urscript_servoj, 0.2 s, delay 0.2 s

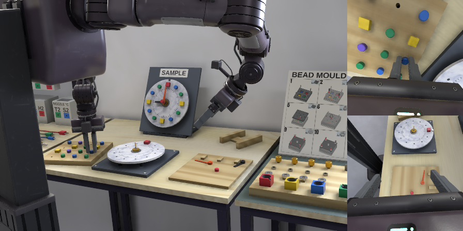R joints 80 60 -102 95 -61 37 13, 410 -188 189, -28 64 -72, 92 40 0, 110. L joints 61 66 -111 119 -50 -32 0, 269 257 34, 0 0 -100, 73 -69 0, 14. Torso joints 887. Base. Camera -530 -1083 571, 65 71 -27, 73 -68 -7
servoj([1.3931, 1.0529, -1.7785, 1.6518, -1.0593, 0.6398, 0.2236]) # right
rq_move(1) # right
servoj([1.0560, 1.1548, -1.9351, 2.0722, -0.8745, -0.5592, -0.0053]) # left
rq_move(222) # left
set_torso([0.887])
set_base([0.000, 0.000, 0.0000])

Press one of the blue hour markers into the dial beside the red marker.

servoj([1.3966, 1.0532, -1.7775, 1.6516, -1.0635, 0.6425, 0.2241]) # right
servoj([1.1708, 1.1398, -1.9129, 2.1425, -1.0290, -0.4916, 0.1147]) # left
rq_move(255) # left
set_torso([0.885])
set_base([0.000, 0.000, 0.0002])
